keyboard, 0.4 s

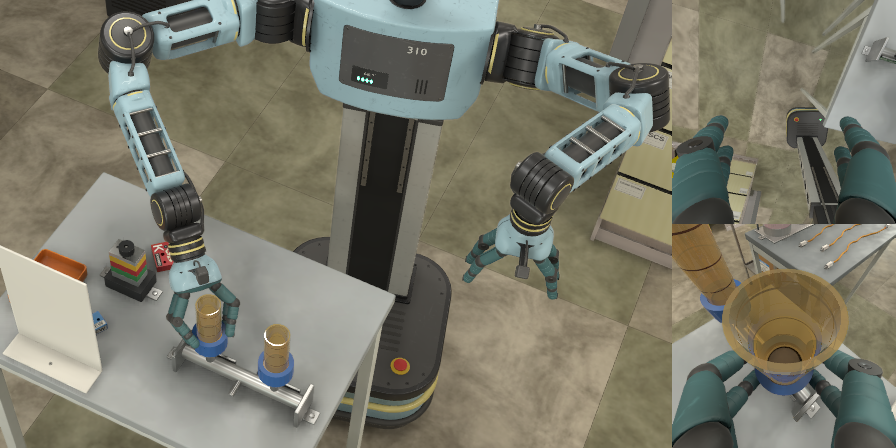R -106 1600 1028, 28 71 -65, -92 0 -40, 45, tips 19 -30 130, 19 31 131, -19 32 131, -19 -32 131. L 369 1395 1024, 0 100 0, -98 0 19, 112, tips 19 66 131, 19 -66 131, -19 -66 131, -19 66 131. Base. Camera 1720, 5 78 62, 100 -7 0

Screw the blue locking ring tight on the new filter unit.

R> d5 f3 w5 i1 e39 x15
